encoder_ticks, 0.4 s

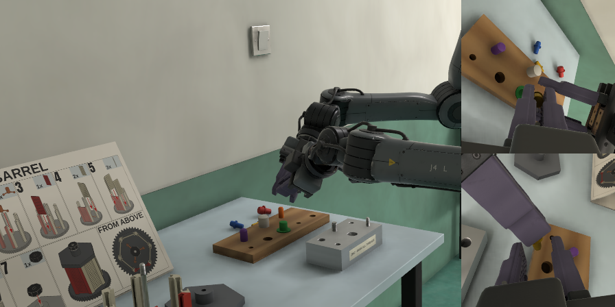R joints 9 14 -13 92 -63 -31 -10, 496 -49 131, 34 69 -64, 92 -11 37, 31. L joints -1 11 -27 103 -24 -36 62, 489 -20 151, 61 -59 -54, -16 -75 64, 11. Torso joints 547. Base. Camera 289 1142 490, 26 -94 -21, -97 -25 -7
2154,2209,1901,3097,1337,1698,1935,31,2037,2169,1744,3222,1777,1633,2758,11,547,0,0,2048

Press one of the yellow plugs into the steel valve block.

2150,2213,1940,3078,1315,1698,1986,31,2035,2186,1723,3252,1777,1588,2736,0,547,0,0,2048
